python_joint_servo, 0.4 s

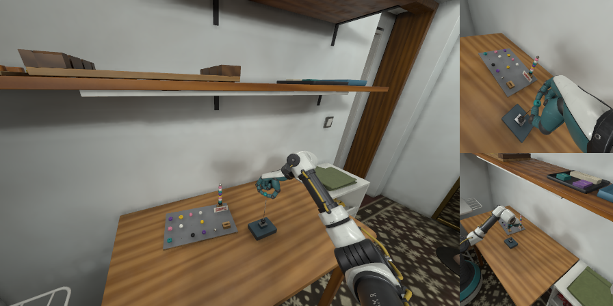R joints 39 54 88 76 -91 -7, 516 -451 189, -7 25 -97, 95 30 1, 5, tips 18 32 107, 18 60 108, 7 44 65, -10 42 58, -21 41 52. Torso joints 313. Base. Camera 104 -50 628, 80 -44 -40, -47 -88 2
arm.servo_j([0.675, 0.947, 1.538, 1.333, -1.584, -0.122])
arm.gripper.move(0.005)
arm.move_thumb(0.018, 0.032, 0.107)
arm.move_index(0.018, 0.060, 0.108)
arm.move_middle(0.007, 0.044, 0.065)
arm.move_ring(-0.010, 0.042, 0.058)
arm.move_little(-0.021, 0.041, 0.052)
torso.move(0.313)
base.move(0.000, 0.000, 0.000)

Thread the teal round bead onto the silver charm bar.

arm.servo_j([0.677, 0.979, 1.494, 1.363, -1.578, -0.166])
arm.gripper.move(0.000)
arm.move_thumb(0.018, 0.034, 0.105)
arm.move_index(0.019, 0.055, 0.106)
arm.move_ring(-0.011, 0.042, 0.058)
